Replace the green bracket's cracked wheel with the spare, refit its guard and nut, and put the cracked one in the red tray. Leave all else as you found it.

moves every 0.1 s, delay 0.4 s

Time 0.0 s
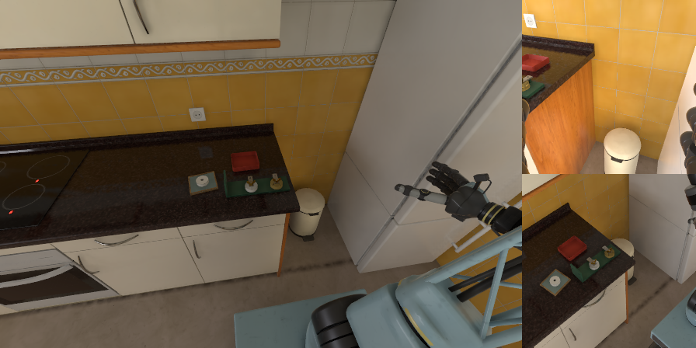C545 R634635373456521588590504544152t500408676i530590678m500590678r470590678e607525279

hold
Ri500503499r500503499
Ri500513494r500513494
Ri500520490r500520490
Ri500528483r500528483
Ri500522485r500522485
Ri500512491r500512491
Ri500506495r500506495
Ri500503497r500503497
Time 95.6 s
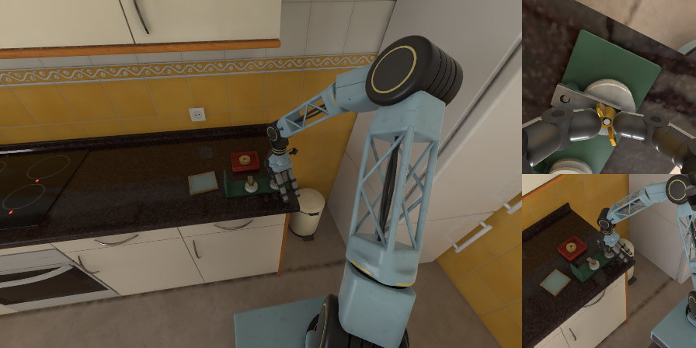C545 R517683421500600500548500412009t500481658i530619662m500513660r470618662e566540346

R500500501501508500500i500492505r500497502
R500500501500506500500i500492505
R500500501500506501500i500493504r500499501
R500500501500506501500
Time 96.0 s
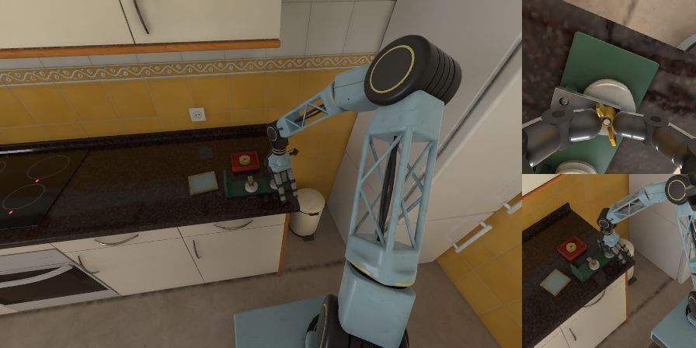C545 R517683421500600500541500409009t500481658i530611668m500513660r470611668e564539346

R500500501500506500500e503502501
R500500501500510500500i500498501r500501499e505503502
R500500501500514500500
R500500501500516500500
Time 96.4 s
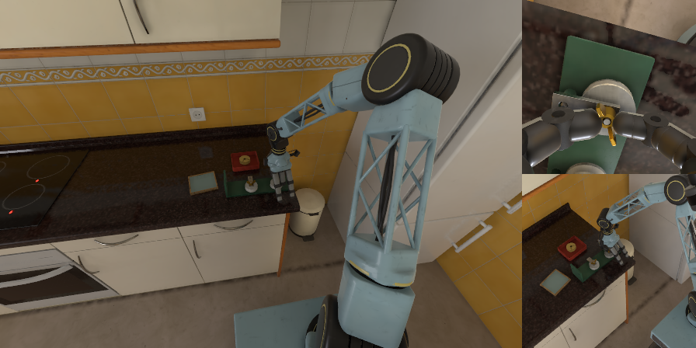C545 R517683421500600500531500405009t500481658i530601674m500513660r470608670e563539346

R500500501500516500500r500497502e500500500
R500500501500513500500
R501500501500509500500e505502501
R501500500501506500500
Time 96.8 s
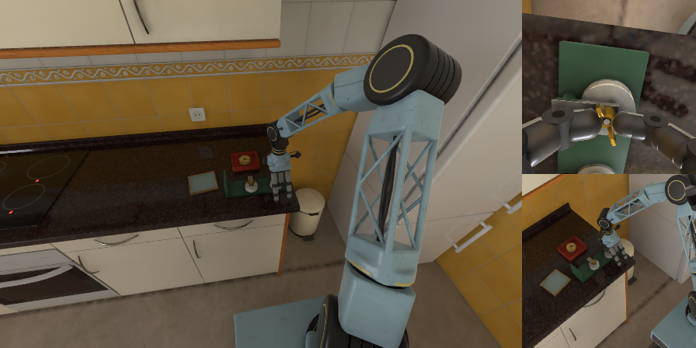C545 R517683421500600500517500402009t500481658i530598675m500513660r470607671e564539346

R501500500501505500500r500501499
R501500500500505500500
R501500501500507500500r500500499
R501500501500510501500r500497501
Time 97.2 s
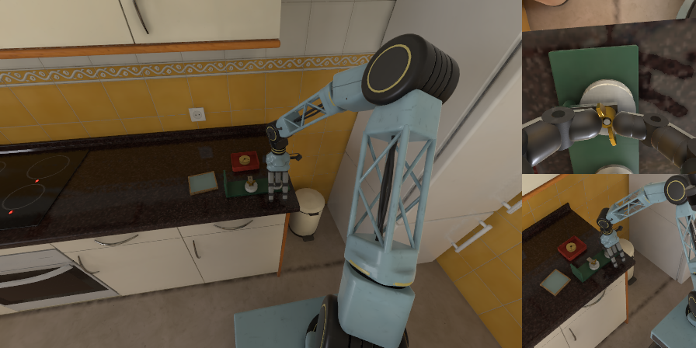C545 R517683421500600500499500400009t500481658i530598675m500513660r470605672e564539346

R501500500500514500500r500496502e503501500
R501500500500516500500r500494503e506503501
R501500500500516500500
R500500500500497500500e499500500
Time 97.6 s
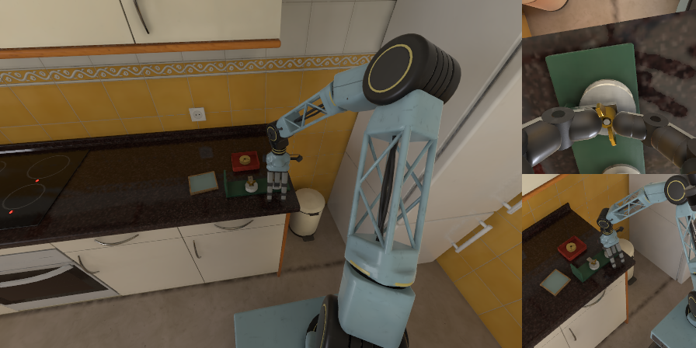C545 R517683421500600500491500400009t500481658i530598675m500513660r470605672e563539346

Rr500496502
hold
hold
hold
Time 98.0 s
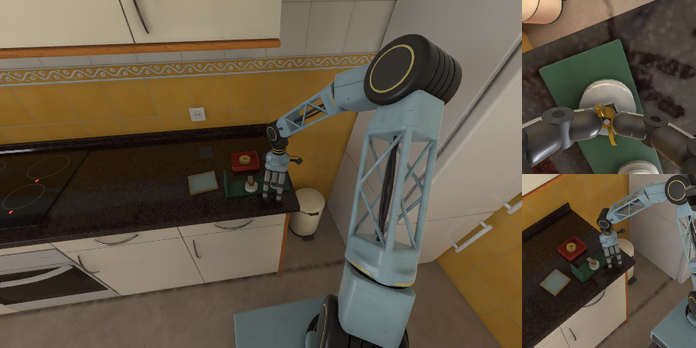C545 R517683421500600500470500404009t500481658i530598675m500513660r470599675e564539346

Rt500508495m500484491
Rt500503498m500494497
Rt500499500m500500501r500501500
Rm500501500
Rt500499500
Rt500499500m500501500r500499500
Rt500497500m500503500
Rt500492500i500509495m500509499r500509495
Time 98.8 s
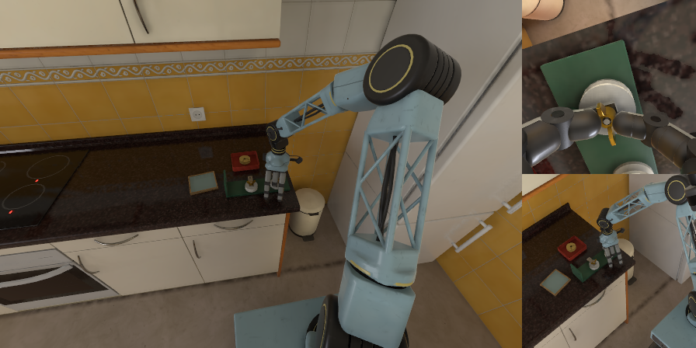C545 R517683421500600500478500402011t500480658i530598675m500514661r470596676e564539346

Rt500490500i500516491m500512499r500517491
Rt500490501i500516490m500511500r500517490
Rt500495500i500512491r500514490
Ri500506495m500503500r500507494
Ri500507494r500509493
hold
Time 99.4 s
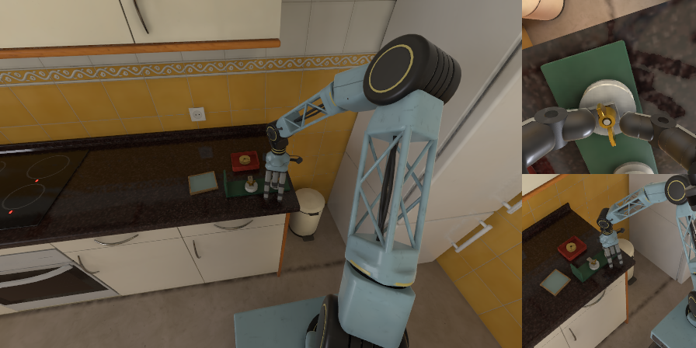C545 R517683421500600500478500402025t500474658i530606671m500522660r470604672e564539346

R500499500t500501500i500506495
R500496500r500505496
R500492500r500505496
R500487499i500506495r500505496
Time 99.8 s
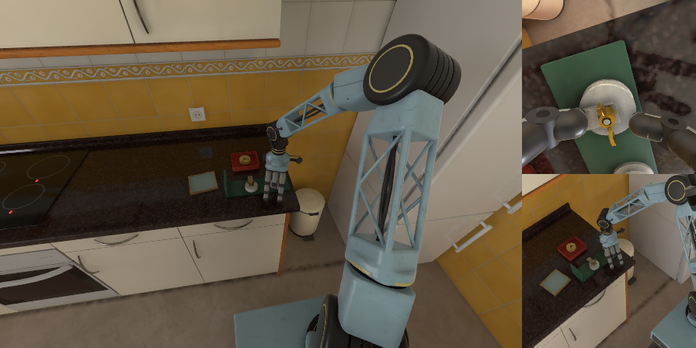C545 R517683421500600500478500402036t500469658i530613666m500528660r470613667e564539346

R501484499t500498500m500502500r500505495
R501479496500496497500t500495500m500505500r500504496
R501475493499491494500t500491504i500505496m500508504r500504496
R500472486499483490500t500489509i500505496m500510509r500503497
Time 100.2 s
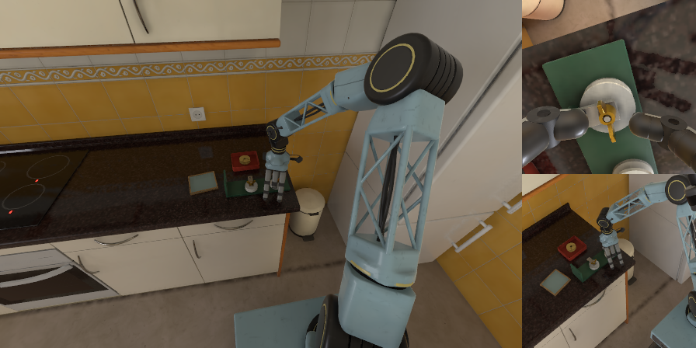C545 R517682421500600500478500402035t500470658i530615666m500528660r470619662e564538345

R501472482499478487500t500489512i500505496m500509511
R501474478500475485500t500493508i500505496m500506507
R501476477502474484500t500495505i500505496r500503497
R502477477503473484500t500499501m500501501r500503497
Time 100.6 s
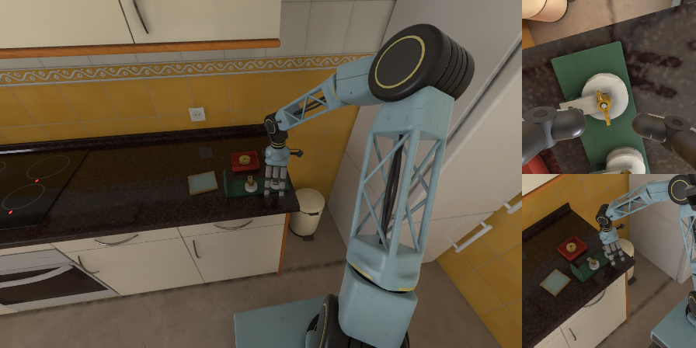C545 R517673420504600500485501401044t500466658i530616664m500533661r470620661e563534341

R502478477505473484500t500497501r500503497
R502480477506474485500t500501499r500506494
R502482476507475486500t500502498
R503484478508477488500t500503498
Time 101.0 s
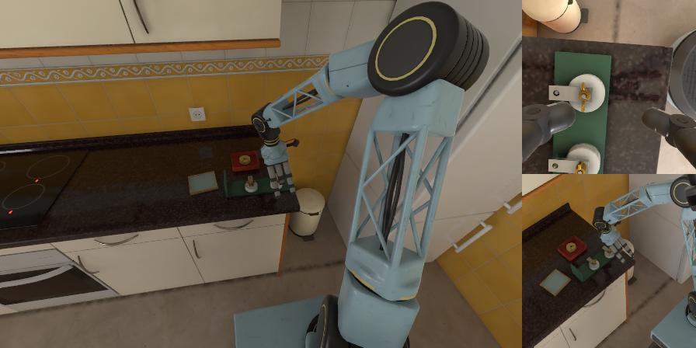C545 R518662411523597506520501402064t500455670i530622659m500542671r470619662e556526331

R503486481508479490500
R502490486506484493500
R501493490504490496500
R501497496502495498500
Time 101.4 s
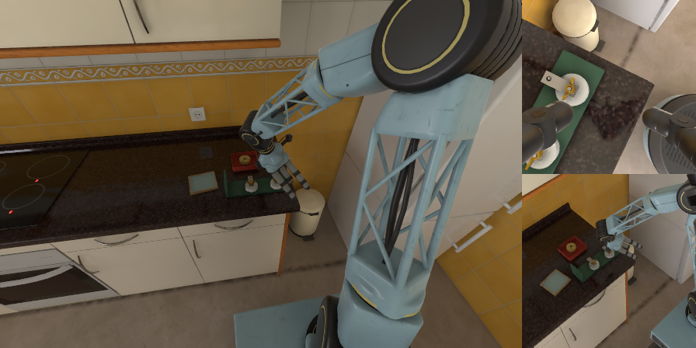C545 R519653402537590525556500417066t500454671i530625657m500543672r470618663e548517315

hold
hold
hold
hold
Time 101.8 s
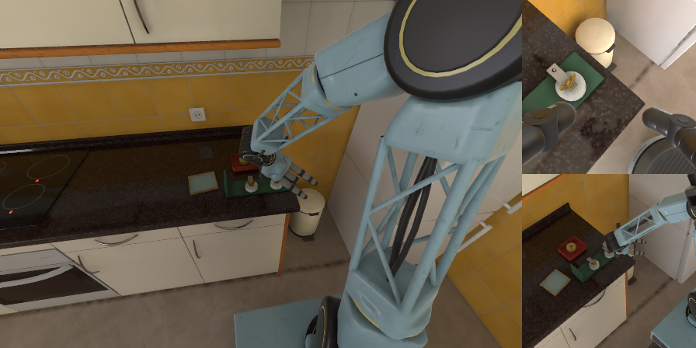C545 R520649397538582542574500433064t500456669i530625657m500543672r470619662e544511300

hold
hold
hold
hold
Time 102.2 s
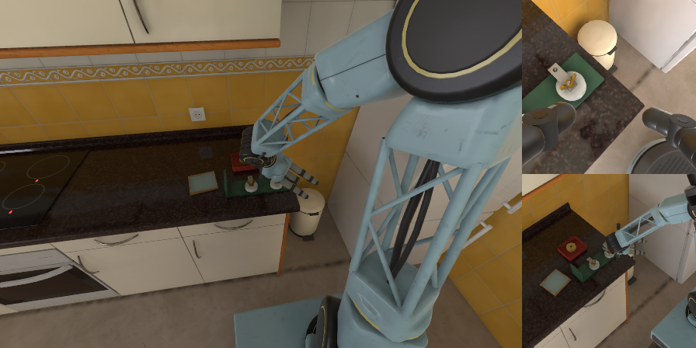C545 R520648396538582543575500434064t500456669i530625657m500543672r470619662e543511299

hold
hold
hold
hold
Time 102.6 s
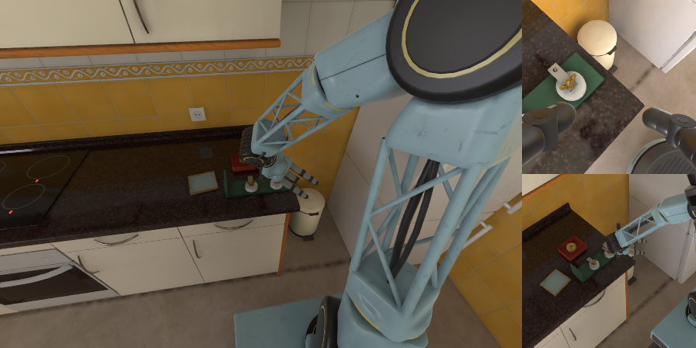C545 R520648396538582543575500434064t500456669i530625657m500543672r470619662e543511299

hold
hold
hold
hold
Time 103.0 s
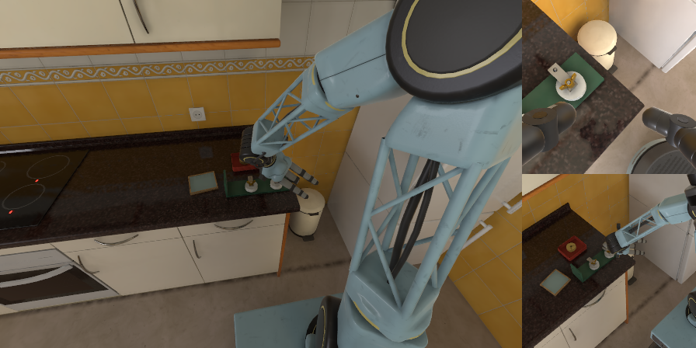C545 R520648396538582543575500434064t500456669i530625657m500543672r470619662e543511299

done
